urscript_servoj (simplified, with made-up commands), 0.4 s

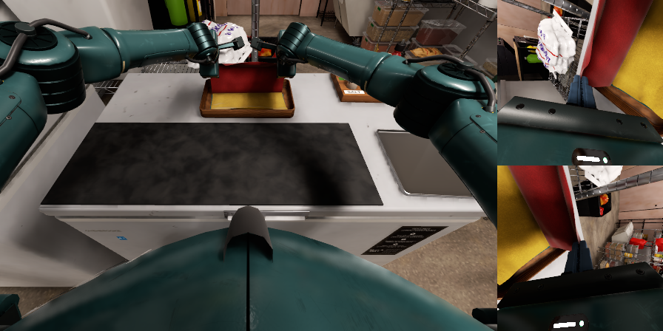R joints 83 10 -89 47 -136 48 144, 773 -105 957, 79 -1 -61, 61 1 79, 2. L joints 93 9 -115 47 -118 38 154, 775 107 957, 79 0 -61, -61 -1 -79, 2. Torso joints 368. Base. Head 0 52. Camera 104 0 1289, 61 0 -79, 0 -100 0
right: servoj([1.4549, 0.1812, -1.5473, 0.8206, -2.3717, 0.8350, 2.5214])
right: rq_move(250)
left: servoj([1.6310, 0.1515, -2.0010, 0.8162, -2.0533, 0.6648, 2.6800])
left: rq_move(251)
set_torso([0.368])
set_base([0.000, 0.000, 0.0000])
set_head([-0.0017, 0.9088])

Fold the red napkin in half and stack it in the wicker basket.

right: servoj([1.4388, 0.1817, -1.5472, 0.8192, -2.3710, 0.8300, 2.5229])
right: rq_move(255)
left: servoj([1.6150, 0.1471, -2.0011, 0.8089, -2.0532, 0.6670, 2.6813])
left: rq_move(255)
set_head([-0.0006, 0.9085])
